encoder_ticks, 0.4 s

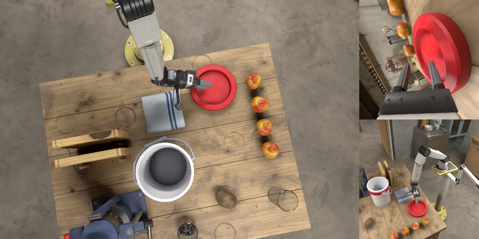R joints -10 54 116 -68 -62 101, 518 228 56, 27 87 -41, -12 -39 -91, 39. Camera 729 85 1043, -10 2 -99, 18 98 0
1935,2657,3366,1276,1347,3195,39

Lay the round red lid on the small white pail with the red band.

1956,2681,3421,1117,1244,3113,40
